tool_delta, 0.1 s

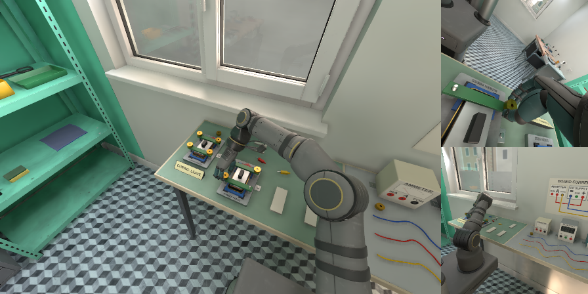R 18 532 377, 0 100 0, -76 0 -65, 19, tips 13 22 104, 18 53 106, 4 54 105. Base. Head 26 45. Camera 593, 0 71 70, 100 0 0

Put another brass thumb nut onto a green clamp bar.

R499501501500500538485t501514496i499492498m501495498 B500500500 E499500
